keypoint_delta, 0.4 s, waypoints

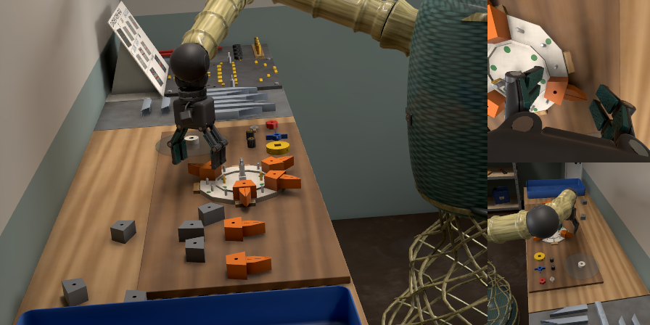R -143 628 1653, 1 100 0, -89 1 46, 91. Camera 704, -2 36 93, 100 6 0

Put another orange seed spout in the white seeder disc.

R517491436508500506492501493
